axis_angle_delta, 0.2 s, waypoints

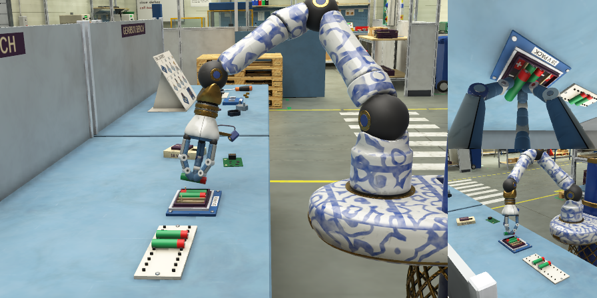R 506 -39 925, 19 25 -95, -2 97 25, 9, tips 0 -24 147, 5 4 147, -6 4 146. Base. Camera 357 1223 1311, 6 -97 -24, -100 -5 -2

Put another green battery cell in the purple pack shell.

position: 0.0 -0.3 -0.8; rotation: 0.48 0.84 0.25 1.5; gripper: 0.0; thumb: 0.0 1.3 -0.5; index: -1.4 -0.9 -0.9; middle: 1.3 -0.7 -0.8
base: 0.0 0.0 0.0
